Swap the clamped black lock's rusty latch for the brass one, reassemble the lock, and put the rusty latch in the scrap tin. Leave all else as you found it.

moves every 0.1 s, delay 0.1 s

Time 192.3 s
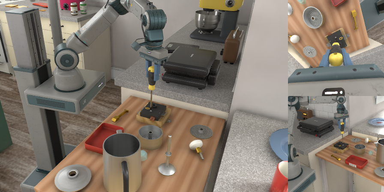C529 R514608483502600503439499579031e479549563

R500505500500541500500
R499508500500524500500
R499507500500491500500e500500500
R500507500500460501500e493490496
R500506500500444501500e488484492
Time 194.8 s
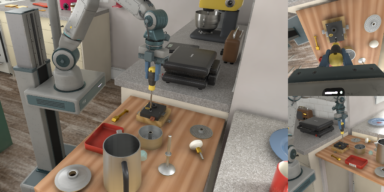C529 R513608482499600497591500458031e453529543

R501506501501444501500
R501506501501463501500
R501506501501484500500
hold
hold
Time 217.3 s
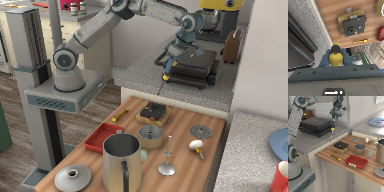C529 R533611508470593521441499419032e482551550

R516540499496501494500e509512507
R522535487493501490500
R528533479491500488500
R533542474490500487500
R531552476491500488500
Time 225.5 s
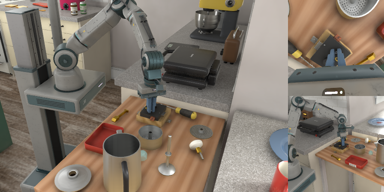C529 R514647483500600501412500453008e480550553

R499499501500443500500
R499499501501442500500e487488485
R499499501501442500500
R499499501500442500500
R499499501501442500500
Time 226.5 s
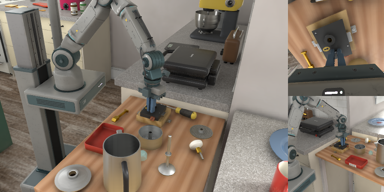C529 R513647483500600500588500453008e466538535

R500499500501443500500
R500500500500442500500
R500500500500442500500
R500500501500446499500e483495476
R501497500500466499500e483496479
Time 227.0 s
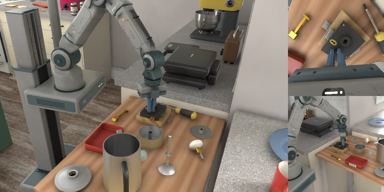C529 R513647483499600500590501543008e462536530

R501495500501487499500
hold
R500499501500500500500
hold
R500500500
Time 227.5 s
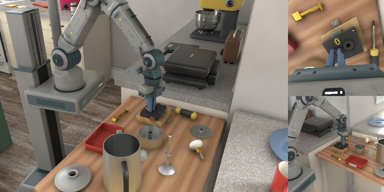C529 R513646483500600500573500568008e457535524

hold
R500498500e497499496
R500495500e494498495
R500489499500501500500e492496496
R499485499500504500500
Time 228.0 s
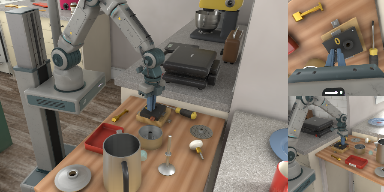C529 R513644482499600500574500568008e456534523

R496485496500513500500
R492489494500524500500
R488494489500537500500
R486497487500547500500
R484499485500552501500
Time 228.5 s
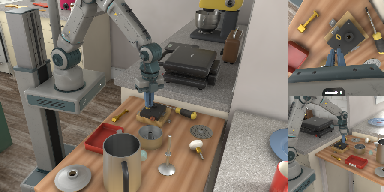C529 R510639479500600500595500532008e453532524

R484502485499551501500
R484511485499544501500
R485522487499536500500
R488533489500524500500
R490537491500514500500
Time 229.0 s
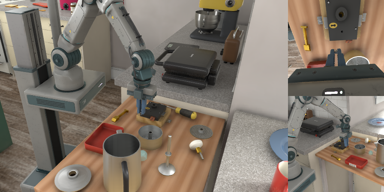C529 R502646471499600500589501454008e457535523

R494532494500506500500e514513490
R497523497500503500500e511510494
R499512499e506506497
R499506500e502502498
Re501500500
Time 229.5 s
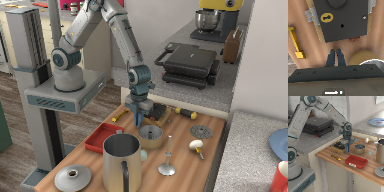C529 R500657469499600500586501448008e461539520

hold
hold
R500500500500499500512
hold
R500500500500500500500
hold
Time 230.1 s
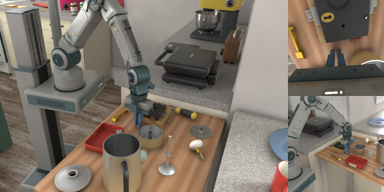C529 R500657470499600500586501449008e462539520

hold
hold
hold
hold
hold
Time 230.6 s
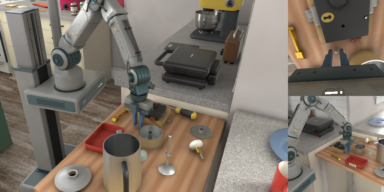C529 R500657470499600500586501449020e462539520

hold
hold
R500496500
R500491500
R501484500
R502479501500501500500
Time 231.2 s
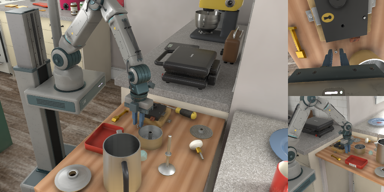C529 R500656470499600500586501449020e461538521

R505473506500503500500
R509470512500506500500
R518474523500512500500
R526481533500517500500
R532488539500520500500
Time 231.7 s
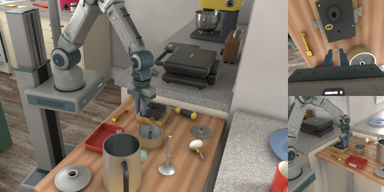C529 R504643474499600500581500441020e457534527

R531493539500521500500
R524497531501517500500
R516499521501511500500
R508499509
hold
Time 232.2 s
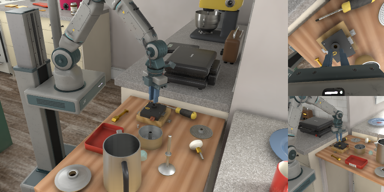C529 R517639492499600500559501419020e460533537

R500500500
hold
R500501500500500500524
R500503500
R500505500
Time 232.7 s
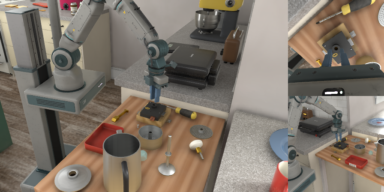C529 R517639492499600500558501419038e460533537

R500509499
R500511499
R500513500
R500513501
R500511501e506504502
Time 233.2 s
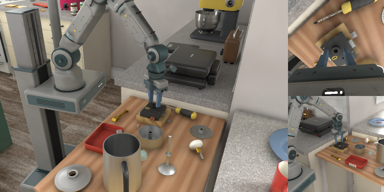C529 R518645492499600500558501419044e463535536

R499507500
R500503500
hold
hold
hold
R500500500500500500460
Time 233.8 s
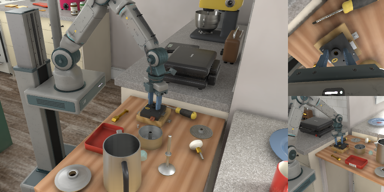C529 R518647492499600500558501419044e464536537

R500500500500500500460
R500500500500500500471
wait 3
R500498500
R500496500
R500491500
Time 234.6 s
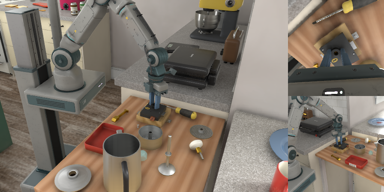C529 R518647492499600500558501419027e464536537

R500485499
R502480495500496500500
R505478489500490500500
R512482477500481500500
R519487467500474500500
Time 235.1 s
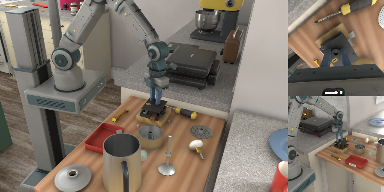C529 R519638489499600500566501425027e462535535

R524494457500470500500
R526499454500469499500
R524506456500471499500
R522514460500474500500
R517526469500481500500
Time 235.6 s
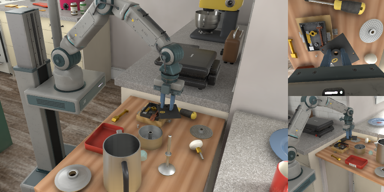C529 R531637468499600500595501467027e471548518

R513537477500488499500e518530480
R508539486499494499500
R505536491499497500500
R502526496500498500500
R500516498
